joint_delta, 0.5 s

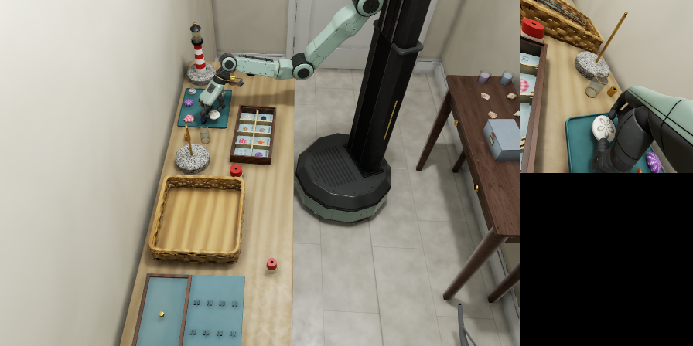R joints 13 32 74 22 -75 -37, 755 -69 44, 1 0 -100, 92 39 1, 27, tips 22 24 129, 22 88 131, 8 53 78, -13 51 69. Torso joints 633. Base. Camera 1041 1440 1522, -20 -59 -79, -94 33 0

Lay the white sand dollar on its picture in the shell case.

R498490551490472531485t500506498i501492498m500501498r500501499 B500500500
